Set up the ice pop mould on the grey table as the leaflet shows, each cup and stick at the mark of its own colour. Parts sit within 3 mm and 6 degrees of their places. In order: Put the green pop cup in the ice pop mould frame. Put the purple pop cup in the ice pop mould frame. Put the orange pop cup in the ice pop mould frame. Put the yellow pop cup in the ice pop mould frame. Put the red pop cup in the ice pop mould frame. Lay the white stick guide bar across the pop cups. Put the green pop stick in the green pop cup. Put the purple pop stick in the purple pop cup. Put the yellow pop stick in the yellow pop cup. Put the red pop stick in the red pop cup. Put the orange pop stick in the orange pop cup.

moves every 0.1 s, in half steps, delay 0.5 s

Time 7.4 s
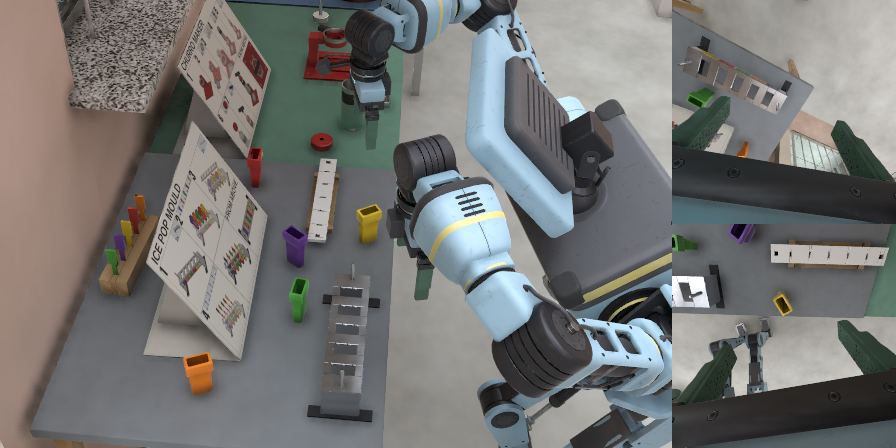C542 R518754592500600500483500599110e579707639 L534741483500600501518501402110e568710418

hold
B500501505
B501502517
B503504533
B504505548
B504507559
B505508566
B505508569
B505508567
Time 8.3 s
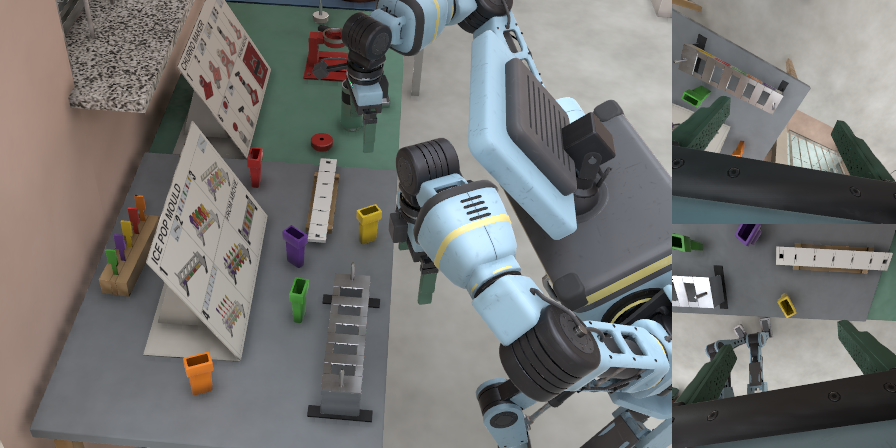C542 R516754588500600500480500598110e577707638 L535741479500600500521500402110e570710416

B504507561
B503506550
B503505536
B502503520
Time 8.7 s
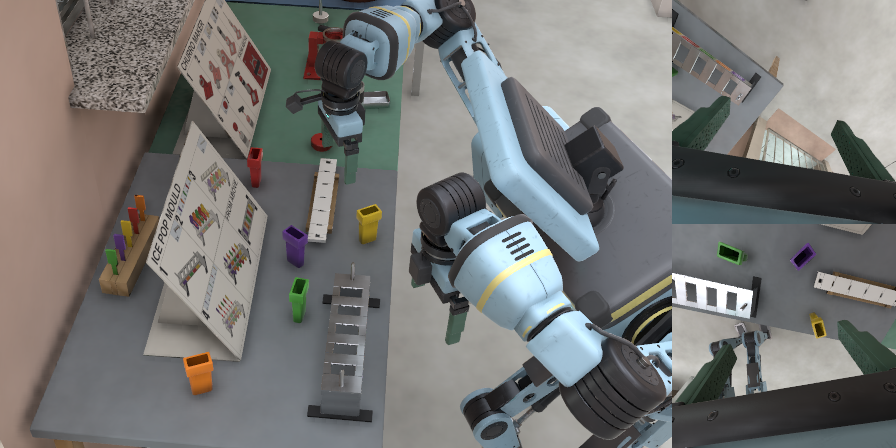C542 R504754561500600500462500593110e556707623 L543741458500600501538501408110e587710403

hold
hold
hold
hold
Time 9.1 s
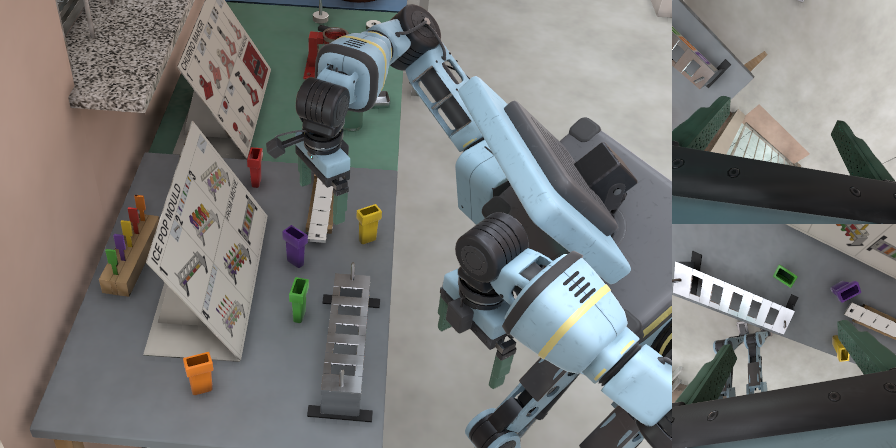C542 R497754534500600500447500585110e537706603 L553741439500600501554501416110e608710393

hold
hold
hold
R498510502500496500460
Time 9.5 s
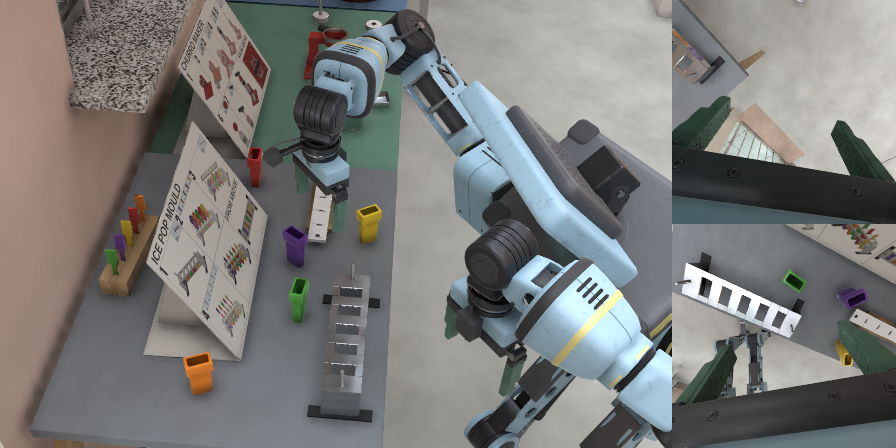C542 R497755531500600500445500584110e534706598 L555741437500600501555501417110e612710391

R496522501500490500460
R491538502500480500460
R487552503500472500465
R485564503500468500500
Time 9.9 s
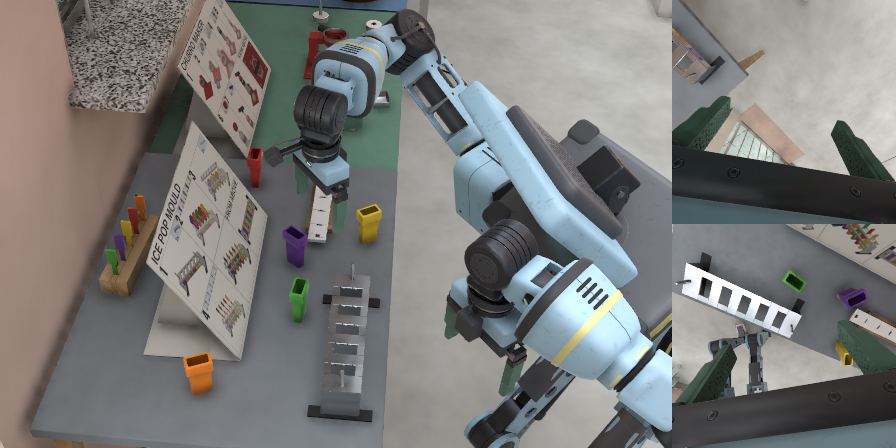C542 R497754531500600500445500584110e534707599 L555741437500600501555500417110e612710391

R485566503500466500500
R485566505500466500500
R485566505500466500500
R485568503500468502500
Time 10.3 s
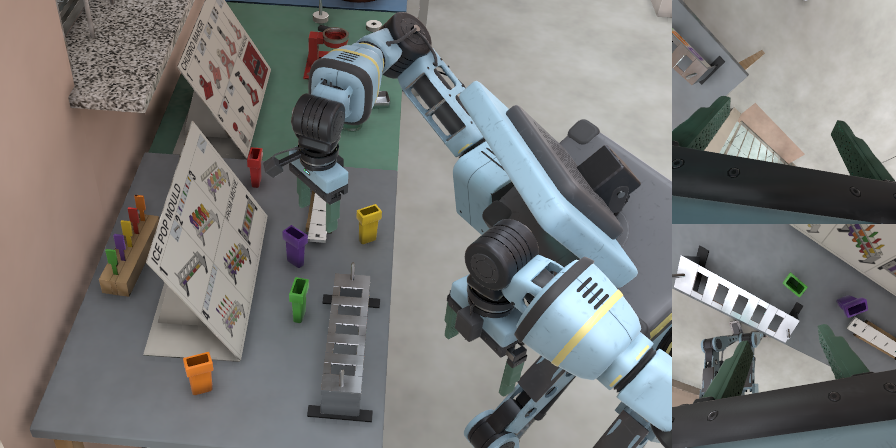C542 R496761531500600500436500577070e533709599 L555741437500600501555501417110e612710391

R483568503500468502500
R485566505500466500500
R485564505500466500500
R487560503500470500500
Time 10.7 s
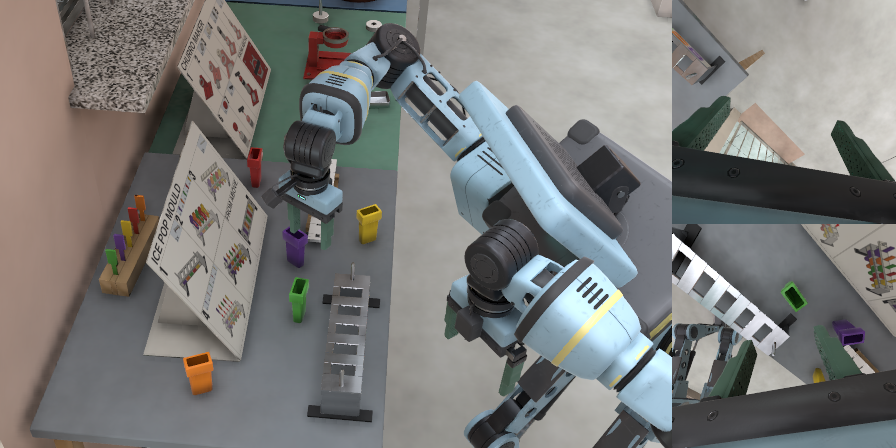C542 R492775532500600500419500559056e528716601 L555741437500600501555501417110e612710391

R489552502500478500500
R494540501500486502500
R498528502
R500514500
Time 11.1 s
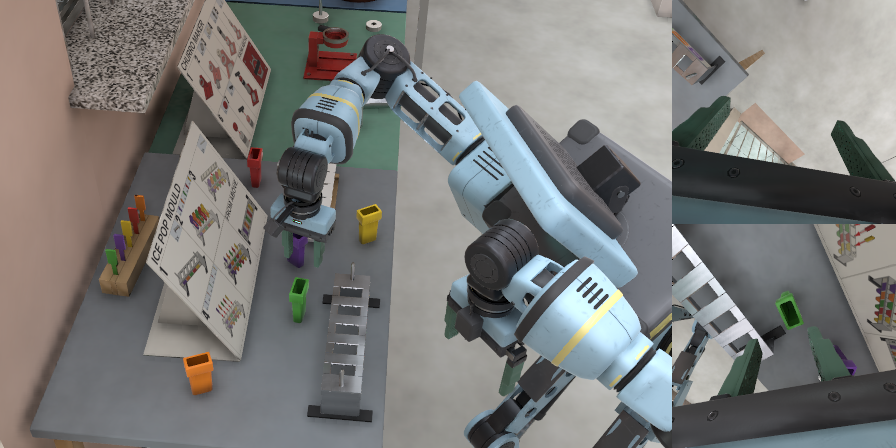C542 R489790533500600500407500536051e525722601 L555741437500600501555501417110e612710391

R500504500
hold
R500500500
R500502500500500500492
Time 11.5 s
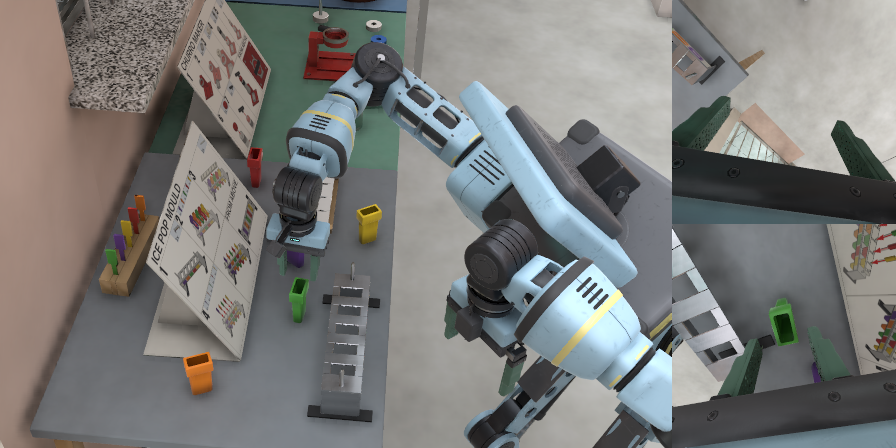C542 R487800534500600500402500522051e522726600 L555741437500600501555500417110e612710391

R498514500
R500526500
R500536502
R500540502500502500500
R500536500
R500526500500500500500
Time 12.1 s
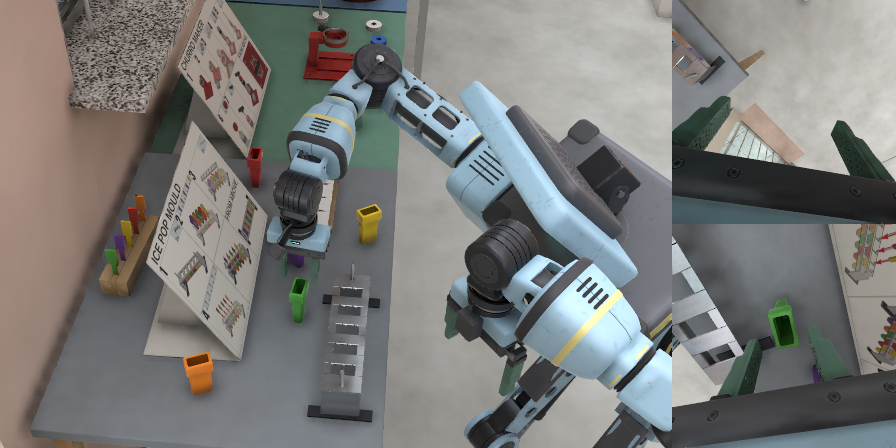C542 R487801534500600500403500522046e522726600 L555741437500600501555500417110e612710391

R500514500
hold
hold
R500498500500500500477
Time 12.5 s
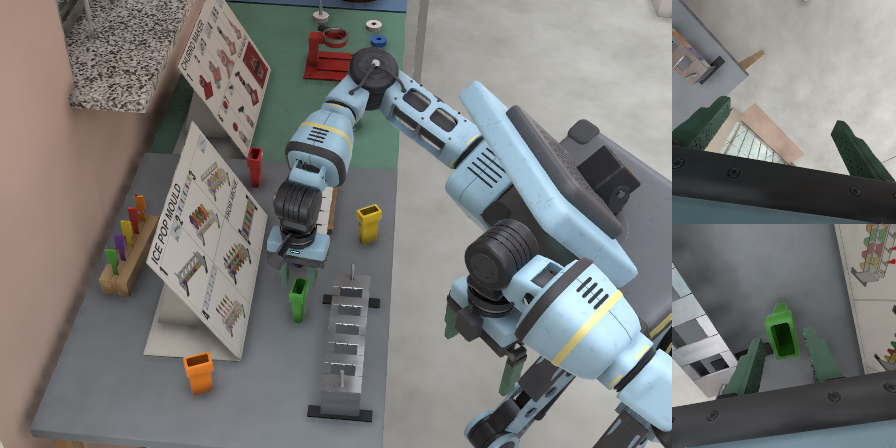C542 R487808534500600500403500523043e520728599 L555741437500600501555500417110e612710391

hold
R500500500
hold
hold
hold
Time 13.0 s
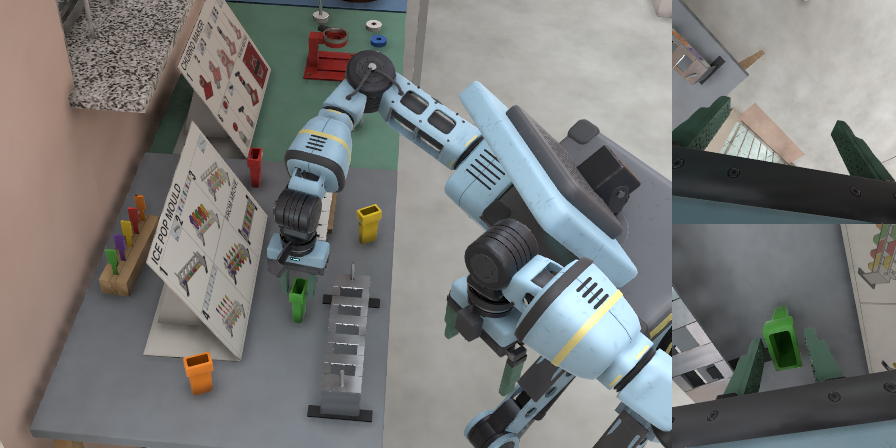C542 R487812534500600500403500523043e519729598 L555741437500600501555500417110e612710391

R500482500
R500460500500502500500
R506434493500510500500
R513420488500520500500
R518426483500528500500
